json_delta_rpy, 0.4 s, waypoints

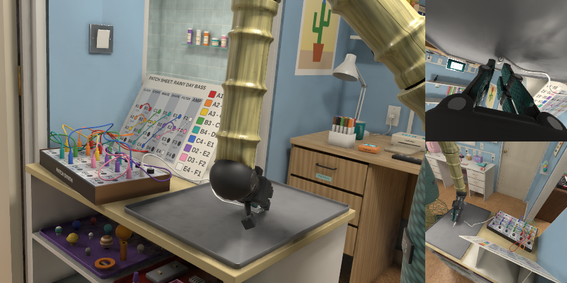R 452 -367 865, -14 -88 -45, 99 -15 0, 16. Base. Camera 329 594 1217, 25 -94 -23, -96 -27 8

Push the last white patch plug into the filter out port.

{"arm": {"position": {"x": 0.6, "y": -0.2, "z": -10.6}, "rotation": {"roll": 0.1, "pitch": -0.1, "yaw": 0.0}}}
